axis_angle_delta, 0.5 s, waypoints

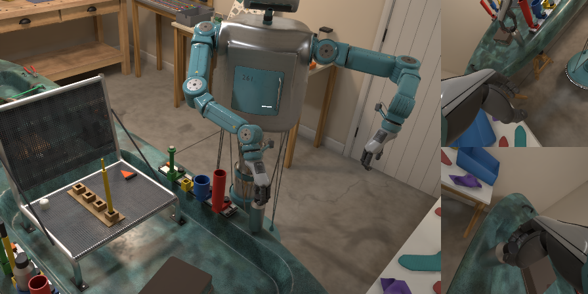R 548 89 139, 1 0 -100, 87 49 1, 25, tips 16 26 124, 24 66 125, 6 66 125. L 364 459 245, -24 20 -95, -73 61 31, 40, tips 15 -19 124, 24 -74 125, 6 -74 126. Base. Camera 1652 123 1066, -82 -14 -55, -21 98 6

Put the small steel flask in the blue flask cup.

right position: 0.0 0.0 0.7; rotation: 0.13 -0.70 -0.70 0.7; gripper: 1.0; thumb: 0.1 1.9 -0.5; index: -0.1 -0.9 -0.2; middle: 0.0 -1.0 -0.3
left position: 0.0 0.0 0.0; rotation: 0.18 0.96 0.21 0.1; gripper: 4.0; thumb: 0.1 0.0 0.0; index: 0.0 0.0 0.0; middle: 0.0 0.1 0.0
base: 0.0 0.0 0.0
